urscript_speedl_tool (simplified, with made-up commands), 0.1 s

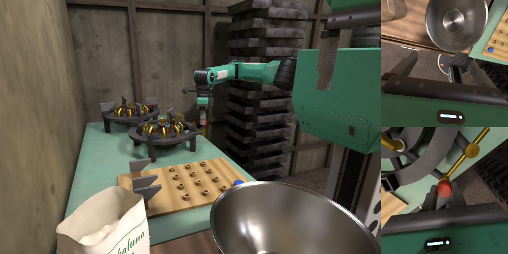R 59 309 999, 0 100 0, 17 0 98, 30. L 227 42 282, 0 100 0, -40 0 92, 110. Base. Camera 420, 0 32 95, 100 0 0

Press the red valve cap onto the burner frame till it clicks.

right: speedl(in_tool([0.002, -0.003, 0.037, 0.00, 0.00, 0.00]), a=5)
right: rq_move(255)
left: speedl(in_tool([0.000, 0.000, 0.000, 0.00, 0.00, 0.00]), a=5)
left: rq_move(0)
set_base([0.000, 0.000, 0.00])
